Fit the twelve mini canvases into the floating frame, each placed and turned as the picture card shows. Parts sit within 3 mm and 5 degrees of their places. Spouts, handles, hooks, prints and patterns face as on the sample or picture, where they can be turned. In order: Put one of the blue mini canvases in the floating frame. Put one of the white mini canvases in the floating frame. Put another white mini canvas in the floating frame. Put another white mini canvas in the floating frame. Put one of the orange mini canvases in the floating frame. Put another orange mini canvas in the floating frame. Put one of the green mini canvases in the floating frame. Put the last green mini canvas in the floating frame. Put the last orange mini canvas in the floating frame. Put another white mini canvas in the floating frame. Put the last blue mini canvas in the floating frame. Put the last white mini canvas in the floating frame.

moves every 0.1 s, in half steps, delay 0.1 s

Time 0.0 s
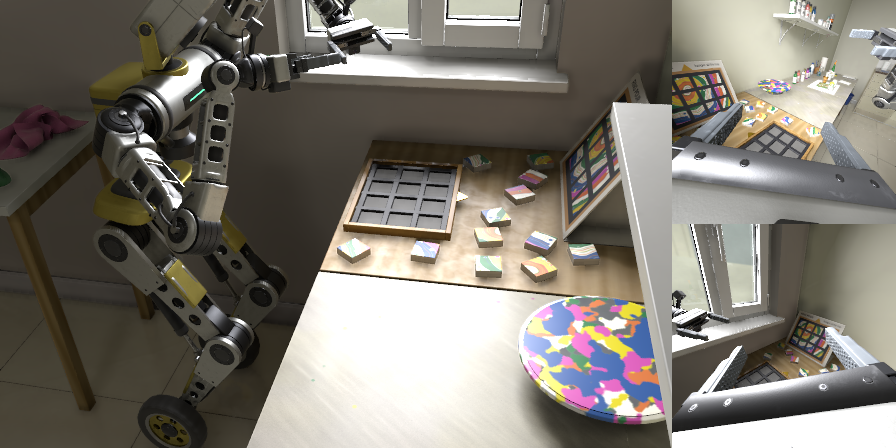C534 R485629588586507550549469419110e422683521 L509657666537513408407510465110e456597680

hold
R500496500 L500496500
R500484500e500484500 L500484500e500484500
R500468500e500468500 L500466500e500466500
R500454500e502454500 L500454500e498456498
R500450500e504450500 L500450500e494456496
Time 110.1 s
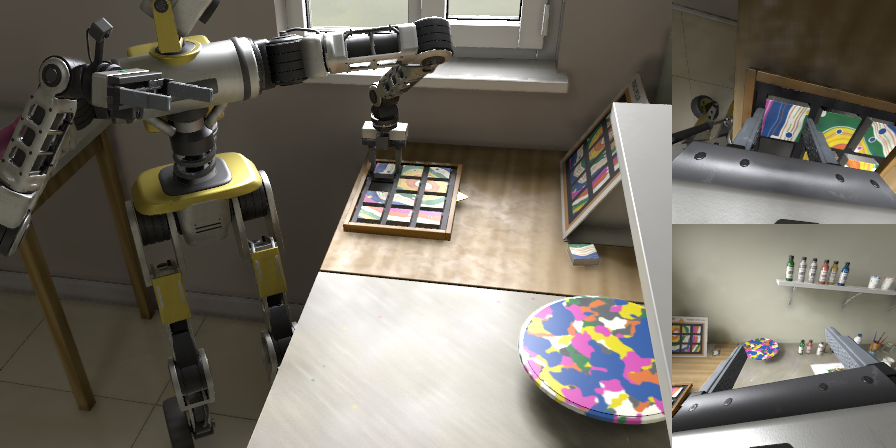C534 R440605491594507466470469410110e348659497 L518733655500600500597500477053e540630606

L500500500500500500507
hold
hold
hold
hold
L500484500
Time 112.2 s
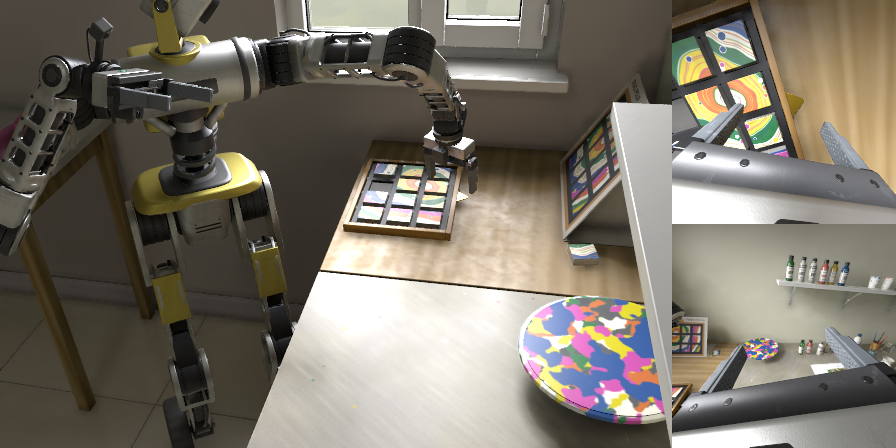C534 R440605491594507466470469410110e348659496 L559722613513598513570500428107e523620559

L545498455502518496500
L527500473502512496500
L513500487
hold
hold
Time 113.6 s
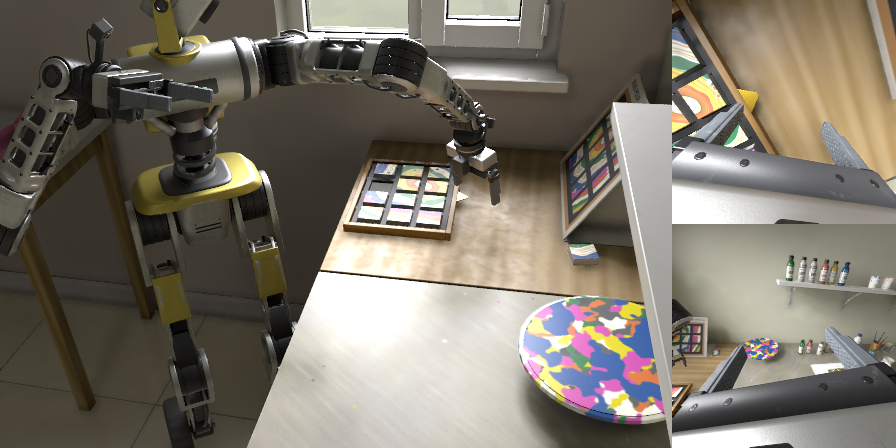C534 R440606491594507466470469410110e348660497 L568722604518597514561500421107e521622557

R500520500e502520498 Le492508497
R500524500e502524498 L500498500e492510497
R500528500e500528500 Le491512495
R500532500e500532500 Le491514495
R500536500e500536500 Le489516495
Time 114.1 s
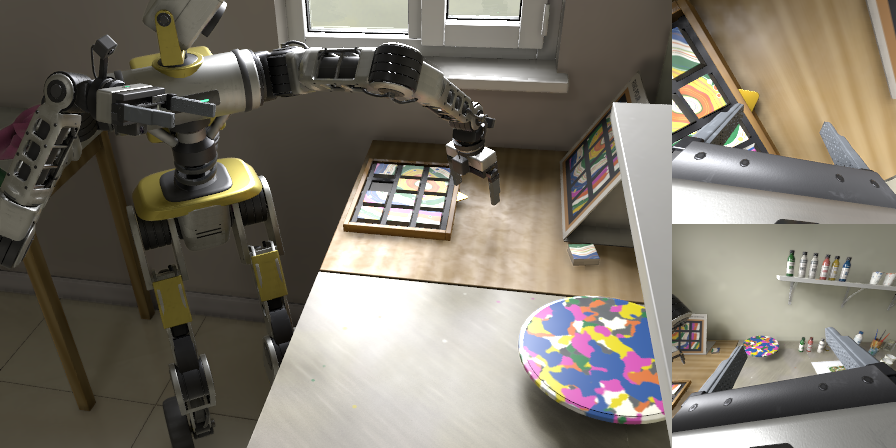C534 R440613491594507466470469410110e348668497 L568721604518597514561500421107e518624555

R500538500e500538500 Le487518494
R500540500e500540500 Le487518494
R500542500e500542500 Le486520496
R500544500e500542500 Le485522494
R500544500e500542500 Le485524494
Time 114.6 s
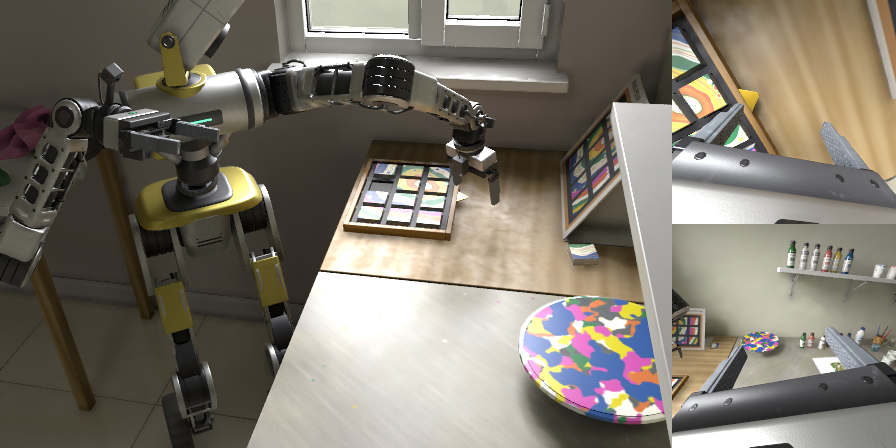C534 R440624491594507466470469410110e348679497 L568721604518597513561500421107e514630554

R500544500e500542500 Le486524496
R500542500e500542500 Le486524496
R500540500e500540500 Le486524496
R500538500e500538500 Le486524496
R500536500e502536498 Le488524499
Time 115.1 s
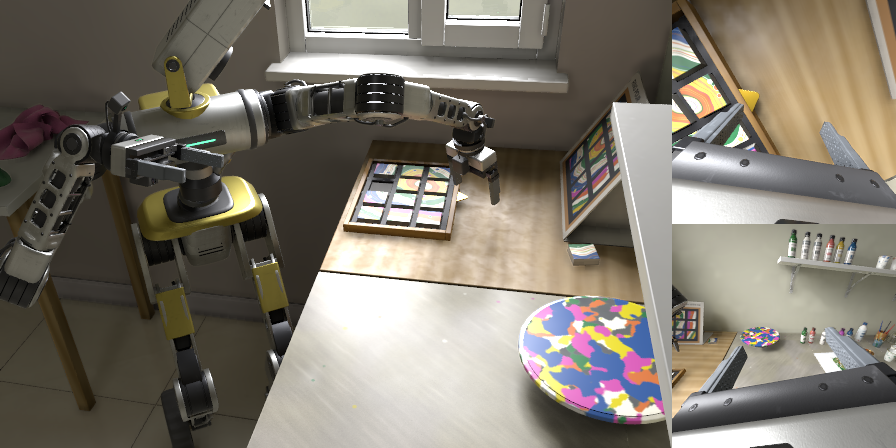C534 R440636491594507466470469410110e348690497 L568721604518597513561500421107e510636553

R500532500e502534498 Le488524499
R500528500e502530498 Le490520499
R500524500e500524500 Le494516499
R500520500e500520500 L500502500e496514500
R500516500e500516500 Le496510500
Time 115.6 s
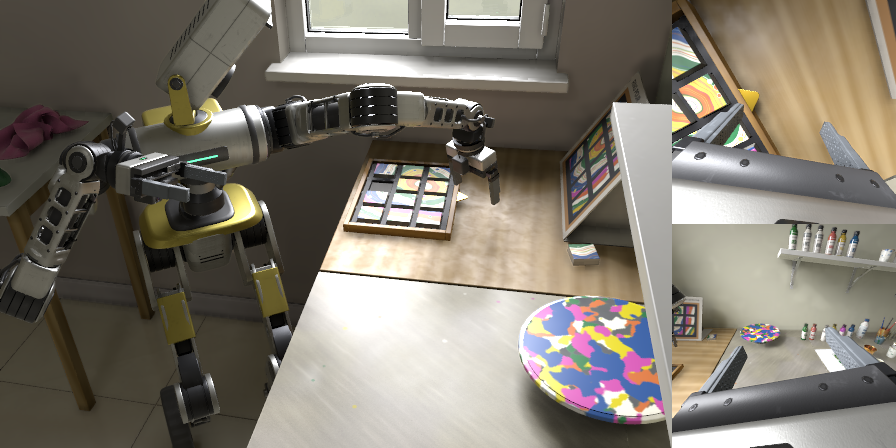C534 R440643491594507466470469410110e348698497 L568721604518597513561500421107e508641552

R500512500
hold
hold
hold
L508502487500506498500
L515502472502512496500
